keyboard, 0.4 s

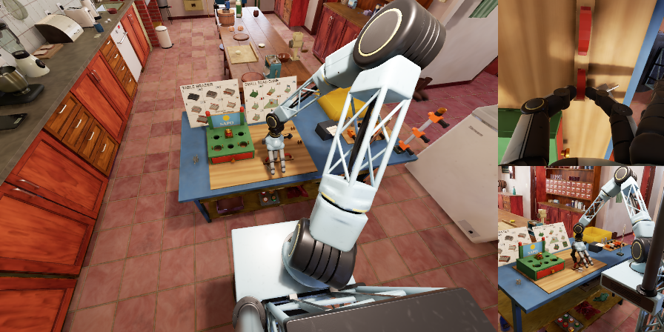R 133 790 625, 1 100 -1, 21 -1 -98, 12, tips 0 -19 176, 30 124 157, 0 16 179, -30 124 157. Base. Camera 860, 0 82 57, 100 0 0

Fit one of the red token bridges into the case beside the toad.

> r7 x12 thumb 0 5 -3 index 0 -10 7 middle 0 -6 -4 ring 0 -9 7
